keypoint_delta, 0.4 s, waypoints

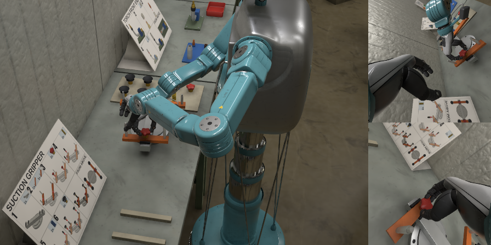R -139 1221 1458, 1 100 -1, -97 1 -23, 31, tips 14 22 124, 24 68 125, 6 69 125. L -188 1045 1301, -42 91 5, 19 15 -97, 53, tips 15 -13 124, 24 -80 126, 6 -81 126. Base. Camera 2167, 1 63 78, 100 -1 0

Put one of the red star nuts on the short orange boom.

R499501501505500500495500498t500497500i500503500m500503500 L499501500500499505502500496t500500500i500500500m500500500
